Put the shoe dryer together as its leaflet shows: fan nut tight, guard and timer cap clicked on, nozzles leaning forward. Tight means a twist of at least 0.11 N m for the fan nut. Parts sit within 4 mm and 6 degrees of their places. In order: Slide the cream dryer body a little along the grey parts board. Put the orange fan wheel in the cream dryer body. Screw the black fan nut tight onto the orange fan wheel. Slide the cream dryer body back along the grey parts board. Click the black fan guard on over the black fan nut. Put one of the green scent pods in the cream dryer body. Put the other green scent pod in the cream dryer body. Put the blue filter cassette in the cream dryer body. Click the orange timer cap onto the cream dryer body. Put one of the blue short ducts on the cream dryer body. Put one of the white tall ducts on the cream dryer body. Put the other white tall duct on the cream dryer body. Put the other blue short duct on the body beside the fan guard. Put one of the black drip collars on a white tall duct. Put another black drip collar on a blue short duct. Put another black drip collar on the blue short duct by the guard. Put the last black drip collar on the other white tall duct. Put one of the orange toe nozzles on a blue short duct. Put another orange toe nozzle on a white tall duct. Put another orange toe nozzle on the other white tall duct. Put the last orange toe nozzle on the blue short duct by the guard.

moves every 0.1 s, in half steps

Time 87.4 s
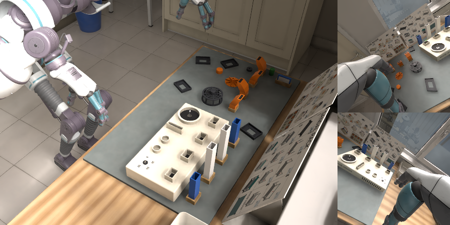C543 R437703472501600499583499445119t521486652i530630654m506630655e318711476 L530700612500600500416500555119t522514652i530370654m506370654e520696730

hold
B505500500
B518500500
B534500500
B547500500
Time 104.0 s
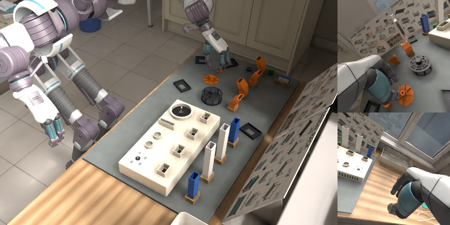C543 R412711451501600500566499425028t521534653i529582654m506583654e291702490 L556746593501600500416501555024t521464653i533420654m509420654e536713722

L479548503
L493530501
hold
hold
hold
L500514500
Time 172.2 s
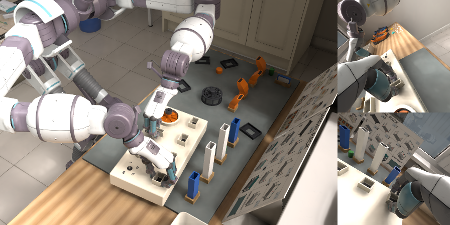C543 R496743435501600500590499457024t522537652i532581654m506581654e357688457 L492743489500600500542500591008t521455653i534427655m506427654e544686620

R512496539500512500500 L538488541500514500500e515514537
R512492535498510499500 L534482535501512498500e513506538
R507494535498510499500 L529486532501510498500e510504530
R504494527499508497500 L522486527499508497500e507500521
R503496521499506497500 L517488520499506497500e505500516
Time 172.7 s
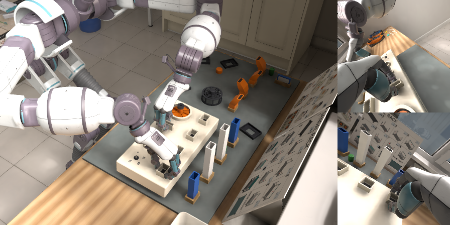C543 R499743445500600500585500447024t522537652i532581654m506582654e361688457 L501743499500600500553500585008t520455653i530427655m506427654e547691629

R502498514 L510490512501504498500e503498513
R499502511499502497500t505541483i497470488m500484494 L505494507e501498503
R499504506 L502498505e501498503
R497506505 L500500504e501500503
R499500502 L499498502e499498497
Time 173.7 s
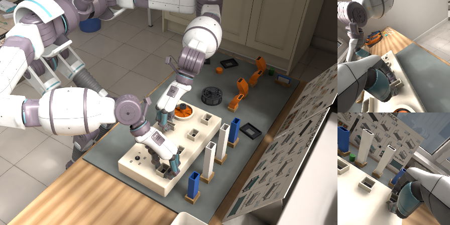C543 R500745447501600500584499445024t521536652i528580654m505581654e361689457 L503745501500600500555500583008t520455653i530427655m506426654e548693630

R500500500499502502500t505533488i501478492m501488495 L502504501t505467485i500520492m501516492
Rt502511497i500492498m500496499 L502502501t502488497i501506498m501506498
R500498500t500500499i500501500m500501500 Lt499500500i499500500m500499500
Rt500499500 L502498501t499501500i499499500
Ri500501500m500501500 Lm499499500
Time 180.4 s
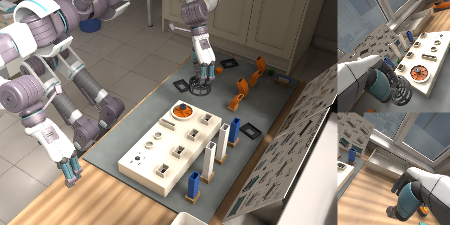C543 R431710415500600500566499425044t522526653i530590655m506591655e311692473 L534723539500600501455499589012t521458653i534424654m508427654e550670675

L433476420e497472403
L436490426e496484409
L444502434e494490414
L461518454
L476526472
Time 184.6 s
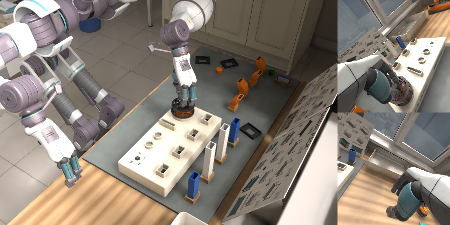C543 R431710415501600500566499425044t522526653i530590655m506591655e311691474 L518733520502600499456502590017t521460653i534422654m508424654e550671651

L500486500t500504500i500495500m500495500
L500472500t500509500i500492500m500491499
L499452502t501508500i500494500m500492499
L500432500t501504500i500498500m500496500e493464505
L503412499500498500500e489454504
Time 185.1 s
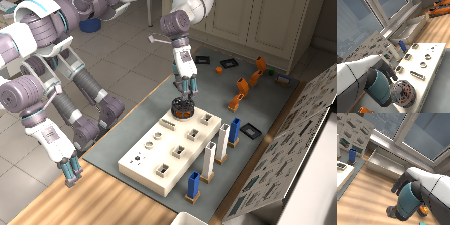C543 R431710415501600500566499425044t522526653i530590655m506591655e311692474 L518724520502600499456502590032t521468653i534415654m508416654e549667652

L505400494502494501500e487448496
L524406474503482504500e483448476
L548424453502472505500e479452456
L567448433504464506500
L576466424504462506500
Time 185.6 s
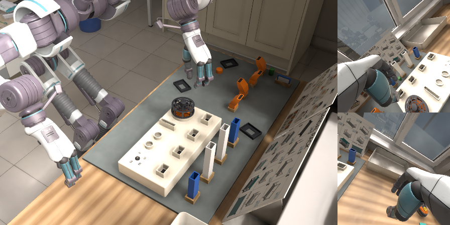C543 R431710415500600500566499425044t522526653i530590655m506591655e311692474 L528701509497600501437498578031t521468653i534416654m508416654e544655644

L580486419501462507500e478492418
L584500421499462506500e478500415
L583512423500460504500e476508414
L579528423500460504500e474518413
L571552430500462504500e476528419
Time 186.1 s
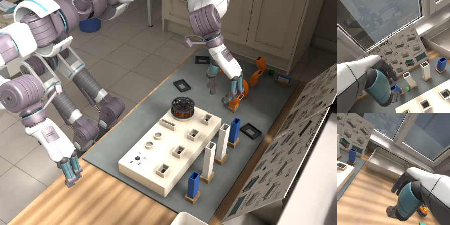C543 R431710415500600500566499425044t522526653i530590655m506591655e311691474 L547702491490600500417492555031t521468653i534416654m508416654e538656621

L560574443498466504500e482538433
L537596467497478501500e496548458
L514610489498490499500e508550488
L502618501e514554498
L501616503e513556500
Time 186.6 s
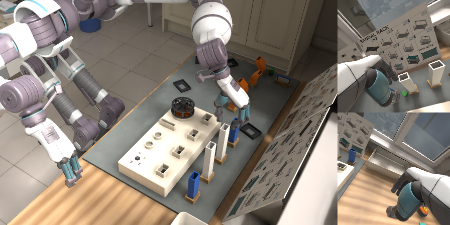C543 R431710415501600500567499425044t522526653i530590655m506591655e311692473 L555729483488599498409490540031t521468653i534416654m509416654e537667612

L498606499e511554496
L498596499e507544499
L498578499
L500554500
L501530503
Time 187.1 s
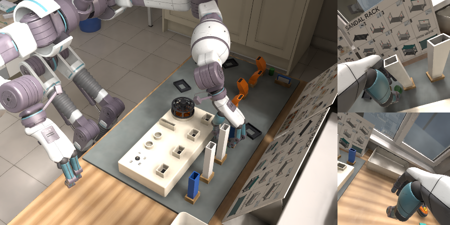C543 R431710415501600500566499425044t522526653i530590655m506591655e311691474 L555749483488599498409490540031t521468653i534416654m509416654e539678611

hold
L500500500
hold
L500502500
L500516500
L500530500
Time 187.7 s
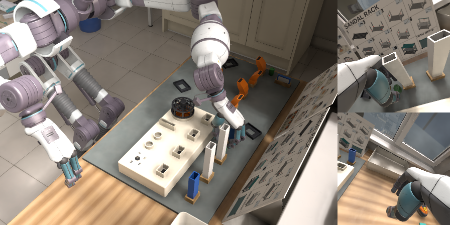C543 R431710415501600500566499425044t522526653i530590655m506591655e311691474 L555751483488599498409490540031t521468653i534416654m509416654e539680611

L500536500
L500530500e500508500
L500518500
hold
hold
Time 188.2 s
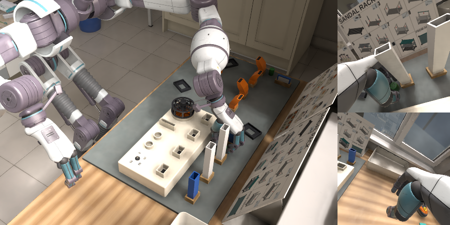C543 R431710415501600500566499425044t522526653i530590655m506591655e311691474 L555757483488599498409490540031t521468653i534416654m509416654e539682610

hold
Lt500498500i500501500m501501500
Lt500495500i500504500m501504500
Lm500505500
Li500504500m500505500
Lt500497500i500504500m500505500
Li500504500m500505500
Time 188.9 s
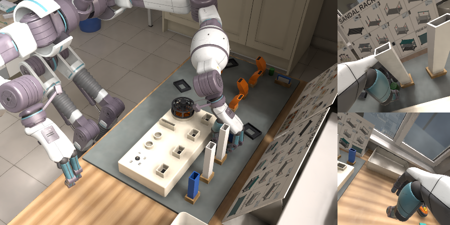C543 R431710415501600500566499425044t522526653i530590655m506591655e311691474 L555757483488599498409490540021t522463653i534421654m509422654e539682610

Lt500497500i500504500m500505500
Lt500502500i500504500m499500500
Li500505500m500499500
Lt500497499i499501500m500502499
Lt501489498i499502499m500506498
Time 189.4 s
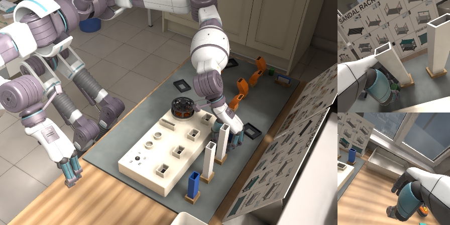C543 R431710415501600500566499425044t522526653i530590655m506591655e311691474 L555757483488599498409490540018t521464653i534426655m509424655e539682610

hold
L500498500t501492498m500504499
L500484500t500492498i499504499
L500466500t501490497i499505498m500505498
L502444501
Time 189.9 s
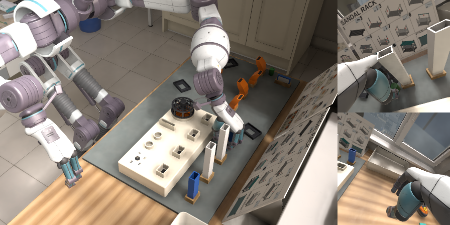C543 R431710415501600500566499425044t522526653i530590655m506591655e311691474 L555754483488599497409490540015t522460653i534424655m509425655e539681611

L501426503m499507497e498462508
L502404505t500490498e497450510
L500394509e497446514
L491394518e498444521
L473406527499502502500e502448528
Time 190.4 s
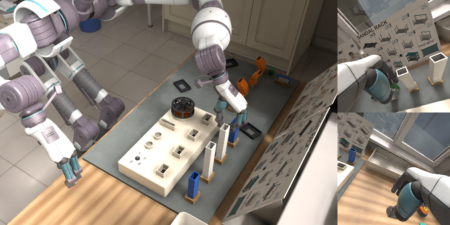C543 R431710415501600500566499425044t522526653i530590655m506591655e311692474 L555733485488599497409490540015t522461653i534425654m509426654e539669614

L442436536500506500500t500489497i499506499e505458534
L413478539502508501500t501487496m500507497e507474535
L397502522502508501500t501485496i499507498m500508497e501482516
L392514502502508501500
L389520480502508501500
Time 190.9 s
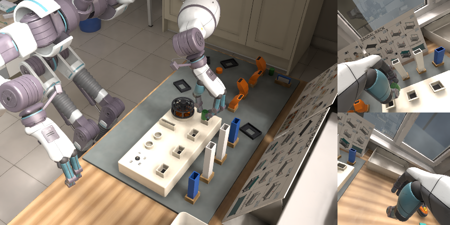C543 R431710415501600500567499425044t522526653i530590655m506591655e311692474 L536723492488599497411491545014t522460653i534425655m509426654e539662619

L392520466502508501500e478500451
L392522462501508503500e470500438
L394522463499508502500e470502440
L394522463500508500500e469506442
L396520462500508500500e465504440
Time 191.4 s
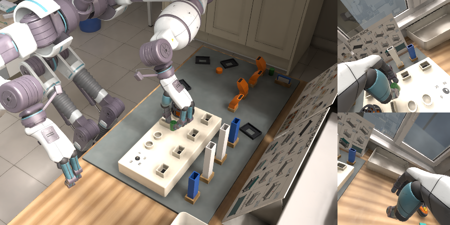C543 R431710415500600500566499425044t522526653i530590655m506591655e311692473 L505728483488599499415490552014t522460653i534425654m509426655e532662605

L403520465502506501500e462502441
L414522471500506500500
L441528479
L466530488499502502500
L488522496
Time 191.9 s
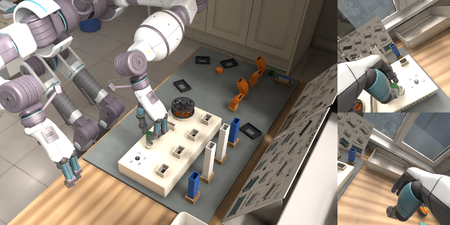C543 R431710415501600500566499425044t522526653i530590655m506591655e311692473 L486735476488599500417490555014t522460653i534425654m509426655e525665593

hold
hold
hold
L500500500496500496500
L500502500490500493500
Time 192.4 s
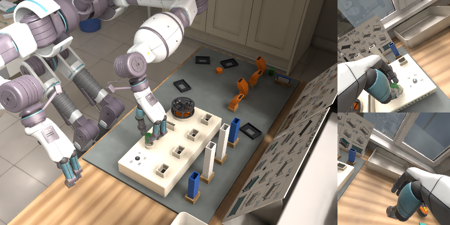C543 R431710415501600500566499425044t522526653i530590655m506591655e311692473 L486736476488599498417491555014t522460653i534425654m509426655e525666593

L499502502487500491500
L499502502487500491500e504492509
hold
hold
L500506500
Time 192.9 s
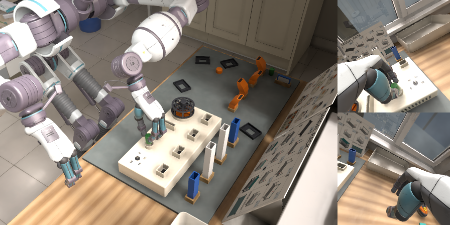C543 R431710415501600500566499425044t522526653i530590655m506591655e311691474 L486736476494599490417500556014t522460653i534425654m509426655e526665594

L500510500
L500512500
R500500500 L500512500
L500512500
L500516500
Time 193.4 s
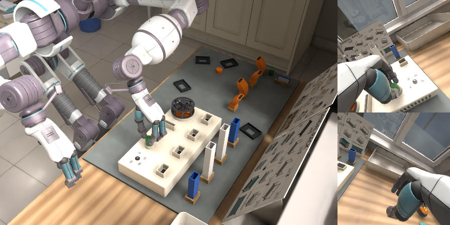C543 R431710415501600500567499425044t522526653i530590655m506591655e311691474 L486739476494599490417500556014t522460653i534425654m509426655e526666594

L498516499
L498516499
hold
hold
L498500499
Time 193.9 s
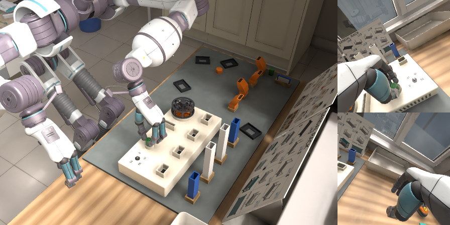C543 R431710415501600500566499425044t522526653i530590655m506591655e311691474 L486742476494599491417500556014t522460653i534425654m509426655e526668594

hold
Lt500489497i499505498m500507497
Lt500496499i500502499m500502499
L498498499t500501500i500499500m500499500
hold
Lt500501500i500499500m500499500
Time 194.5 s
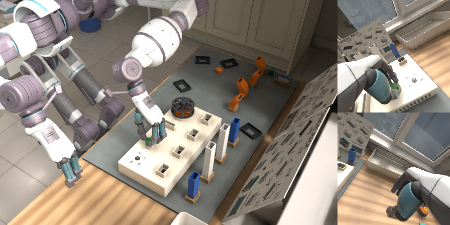C543 R431710415501600500566499425044t522526653i530590655m506591655e311691474 L486742476494599490417500556017t521462653i534424654m509424655e526668594

Lt500501500i500499500m500499500
Lt500503500i500497500m500497500
Lt500507500i500493500m500491500
L500498500t500506500
L500488500t500503500m500495500e498484504
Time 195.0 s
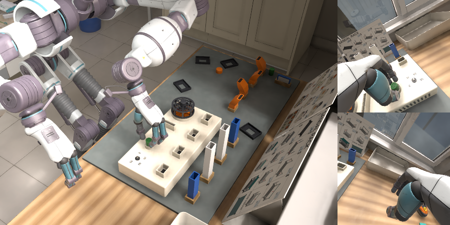C543 R431710415501600500566499425044t522526653i530590655m506591655e311691474 L486741476494599490417500556030t521467653i534417654m509416655e526668594

L501474503
L506456510500504500500m500501500
L517448520501508498500
L539448538501510498500e530472557
L559460556503512499500e543478580
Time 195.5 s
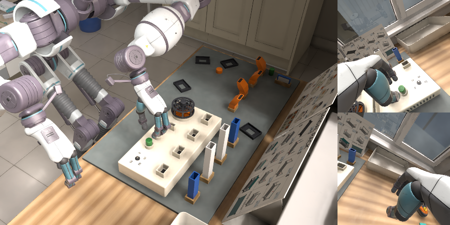C543 R431710415501600500566499425044t522526653i530590655m506591655e311691474 L489731480495599491420501560031t521468653i534416654m509416655e529661600

L575470569502514501500e551488595
L581474571502514501500e550492601
L581482574503512499500e547498604
L580486573503512499500e542504604
L580488573503512499500e538508604
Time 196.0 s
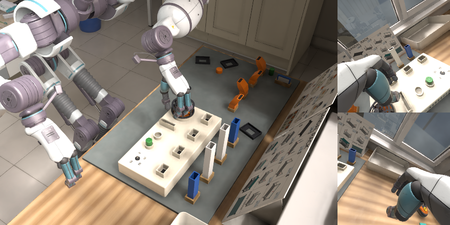C543 R431710415501600500567499425044t522526653i530590655m506591655e311692474 L510725499495600493427501569031t521468653i534416654m509416655e541660626

L582488572502512501500e531508603
L581492574502512501500e527510603
L581494574501510498500e522512603
L580494573501510498500e517512600
L581498574503512499500e513516596
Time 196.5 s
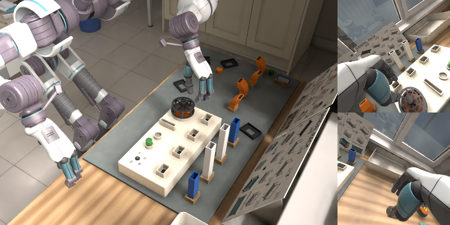C543 R431710415501600500567499425044t522526653i530590655m506591655e311692474 L531723518495600494435501576031t521468653i534416654m509416655e548663653

L581496574503512499500e508514596
L581498574502510501500e505518589
L581500574500510500500e501520588
L581502574501512498500e498522584
L581502574501512498500e495520582
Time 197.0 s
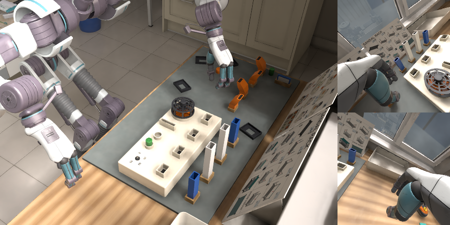C543 R431710415501600500567499425044t522526653i530590655m506591655e311692474 L552722537495600496443501582031t521468653i534416654m509416655e549668677

L581504574503510499500e493520577
L580506573503510499500e491520572
L581506571501510498500e491524563
L581508571501512498500e489524562
L581508574501512498500e488520555
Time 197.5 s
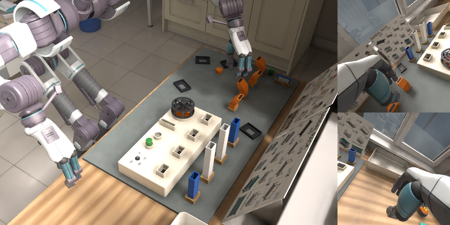C543 R431710415501600500566499425044t522526653i530590655m506591655e311691474 L571724555496600497451500587031t521468653i534416654m509416655e547673695

L581512574501510498500
L580512573501510498500
L580514573501512498500
L580516573501512498500e492518534
L581520571501510498500e491514527
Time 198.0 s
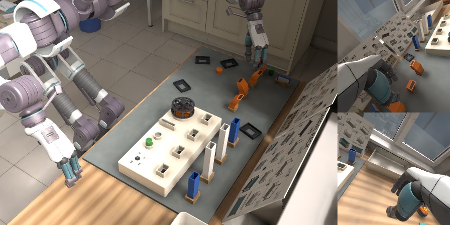C543 R431710415501600500566499425044t522526653i530590655m506591655e311692474 L594727576498600498461501592031t521468653i534416654m509416655e544680707

L579522571501512498500e494518521
L578530572501512498500e496524516
L577534570501512498500e496522513
Re500500500 L576538567501512498500
L571546564501512498500e502526501
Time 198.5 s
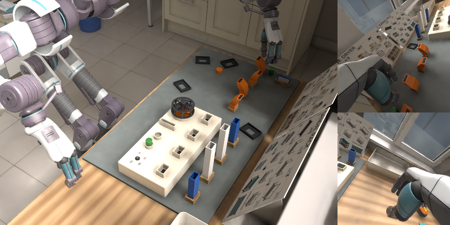C543 R431710415501600499567499425044t522526653i530590655m506591655e311691474 L614734594499600498472501596031t521468653i534416654m509416655e543685711

L559562556503512499500e504530496
L548552542502510496500e502518496
L529558528501508498500
L515546514501504498500
L504530504501502498500
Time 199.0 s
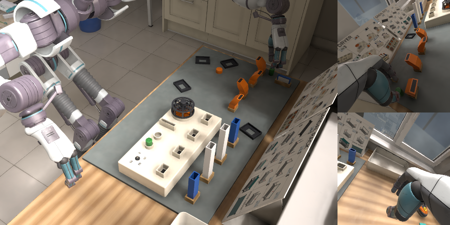C543 R431710415501600500566499425044t522526653i530590655m506591655e311692474 L624748604499600499480501598031t521468653i534416654m509416655e543692710

hold
hold
hold
L500516504
L502530505
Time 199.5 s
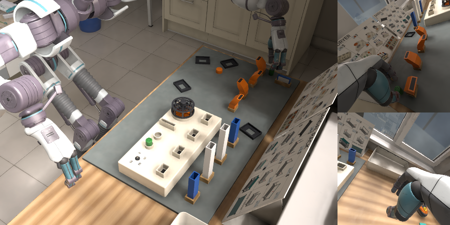C543 R431710415501600500566499425044t522526653i530590655m506591655e311692474 L625751605500600500480500598031t521468653i534416654m509416655e543693710

L500536504
L500528500
L500518500
hold
hold
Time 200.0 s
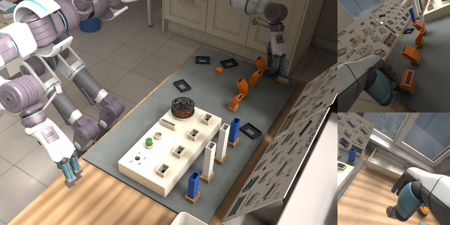C543 R431710415501600500566499425044t522526653i530590655m506591655e311692474 L625757605500600500480500598031t521468653i534416654m509416655e543695710

hold
Lt500497500i500503500m500504500
Lt500495500i500505500m500506500
hold
Lt500496500i500505500m500506500
Lt500496500i500505500m500506500
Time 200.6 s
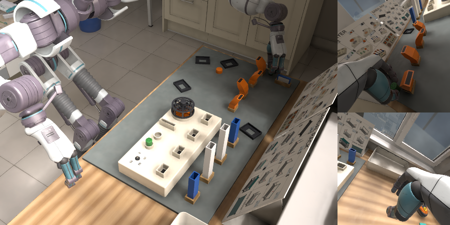C543 R431710415501600500566499425044t522526653i530590655m506591655e311692474 L625757605500600500480500598019t521462653i534422655m509423655e543695710

Lt500496500i500505500m500506500
Lt500501500i499505500m500501499
Lt500496499i499501500m500502499
Lt501489497i499503498m500505497
Lt501486496i499504498m500506498
